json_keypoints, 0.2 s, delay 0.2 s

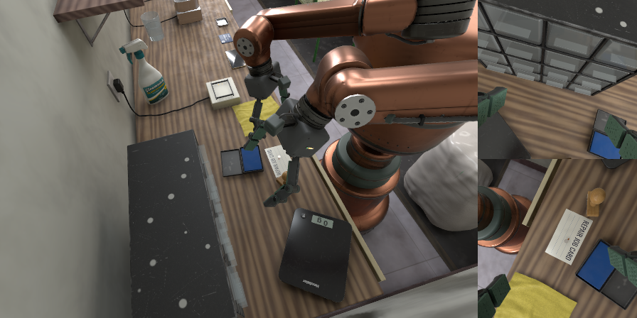R 467 -228 157, -9 25 -96, 98 19 -4, 138. L 695 -91 265, 46 -26 -85, -49 -87 0, 138. Camera 899 102 746, -35 -44 -83, -71 70 -7
{"right": {"points": [477.2, -257.9, 273.0, 389.5, -243.3, 160.1, 544.5, -212.9, 154.3]}, "left": {"points": [640.5, -59.0, 367.1, 656.5, -159.3, 265.5, 734.3, -21.8, 264.9]}}

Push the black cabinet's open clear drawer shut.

{"done": true}
